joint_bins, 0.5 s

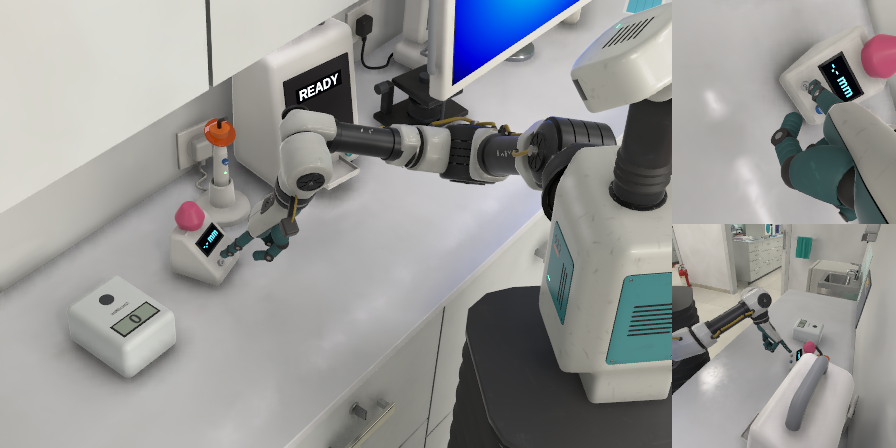R joints 13 53 106 -142 99 -158, 395 -385 889, -37 -10 -92, 89 -31 -33, 0, tips 38 83 86, 26 148 91, 6 40 64, -10 38 58, -17 29 67. Torso joints 340. Camera 508 994 2140, -10 -75 -65, -99 11 4

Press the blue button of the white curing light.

130 135 136 136 135 134 0 128 128 128 129 125 132 128 128 128 128 128 128 127 129 124 128
